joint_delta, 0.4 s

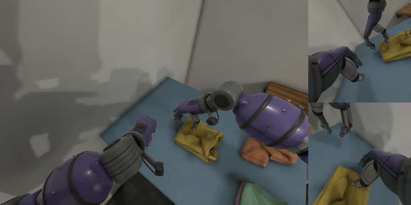R joints 71 39 -62 101 63 -63 -8, 482 -75 67, -5 -8 -100, 51 86 -10, 53, tips 15 13 124, 21 80 125, 4 81 125, -12 81 121. L joints 29 29 -47 137 -13 -83 47, 392 59 93, 26 -3 -97, -96 13 -26, 27, tips 15 -26 124, 21 -68 125, 4 -68 125, -13 -68 122. Torso joints 459. Base. Head 8 48. Camera 152 11 544, 66 9 -74, 14 -99 0

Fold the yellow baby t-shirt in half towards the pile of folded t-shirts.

R482482486466476519488501t500501500i500500500m500500500r500499500 L500500500500500500500500i500500500m500500500r500500500
